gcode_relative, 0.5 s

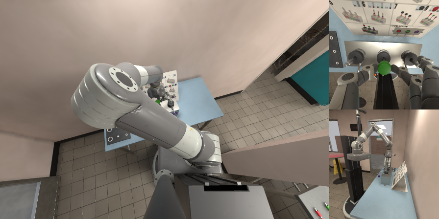R 431 206 235, 1 -2 -100, 28 -96 2, 31, tips 0 -27 175, 30 96 176, 0 27 177, -30 95 176. Base. Head 0 63. Camera 2 156 944, 45 0 -89, -1 -100 0

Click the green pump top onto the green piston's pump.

G91 G1 X-0.4 Y0.2 Z-1.9 A0.0 B0.0 C0.0 S16.0
M100 (thumb) 0.0 -9.6 3.7
M100 (middle) 0.0 14.9 6.5
